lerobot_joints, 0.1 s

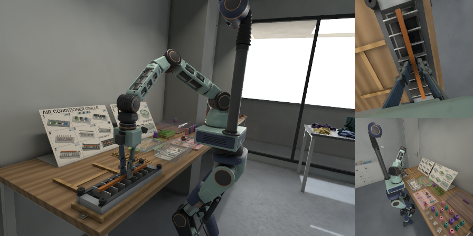R joints -43 56 39 86 -41 53 5, 239 522 840, 0 -1 -100, -100 0 0, 24. Torso joints 358. Base. Camera -265 1104 1211, 44 -88 -17, -88 -46 8
{"j1.pos": -43.3, "j2.pos": 55.8, "j3.pos": 38.6, "j4.pos": 86.5, "j5.pos": -40.6, "j6.pos": 52.7, "j7.pos": 4.9, "grip.pos": 17, "t1.pos": 358.0, "forward.pos": 0.0, "left.pos": 0.0, "turn_left.pos": 0.0}

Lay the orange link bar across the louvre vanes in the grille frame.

{"j1.pos": -42.7, "j2.pos": 53.7, "j3.pos": 39.6, "j4.pos": 86.6, "j5.pos": -39.3, "j6.pos": 54.6, "j7.pos": 4.2, "grip.pos": 17, "t1.pos": 358.0, "forward.pos": 0.0, "left.pos": -0.1, "turn_left.pos": 0.0}
